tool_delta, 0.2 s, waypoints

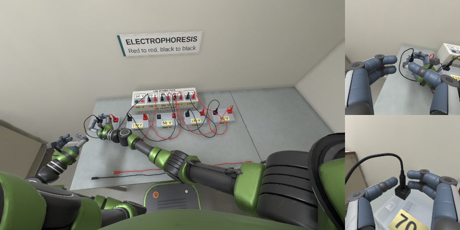R -451 661 410, -65 -1 76, 76 -7 64, 17, tips 0 -18 130, 12 17 131, -12 17 131. L -459 558 252, -27 29 92, 96 0 29, 21, tips 0 19 130, 12 -18 131, -12 -19 131. Base. Camera 1569, 0 84 55, 100 0 0

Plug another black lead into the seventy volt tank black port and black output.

R507500481500499499548t500475514i500527514m500525514 L500500500500500500501t500500500i500501500m500500500 B500500500
